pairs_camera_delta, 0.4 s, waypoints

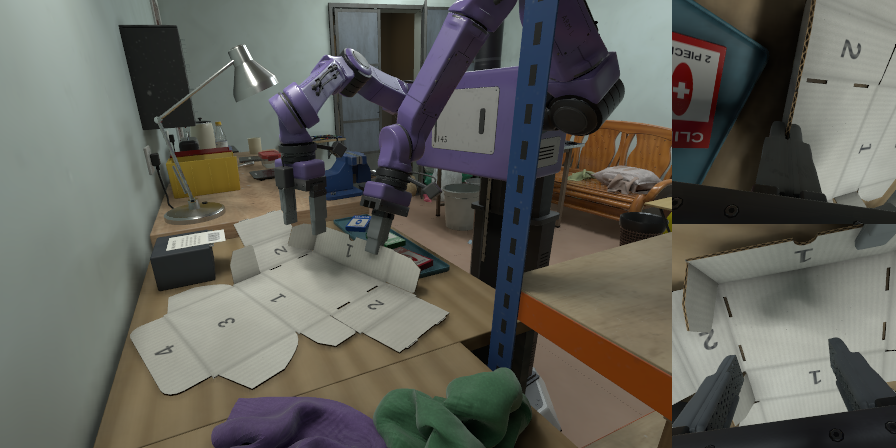R -63 -3 693, 5 94 33, 68 21 -70, 80. L 76 46 701, -24 97 6, -70 -13 -70, 2. Base. Camera 340, -6 -94 -33

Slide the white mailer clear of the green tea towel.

R: position x=+4 y=+75 z=+28 rotation rx=-0.2 ry=+0.1 rz=+0.1 | L: position x=-3 y=+1 z=+5 rotation rx=+0.0 ry=-0.6 rz=+0.0 grip=-2 | base forward=+0 left=+0 turn_left=+0.0
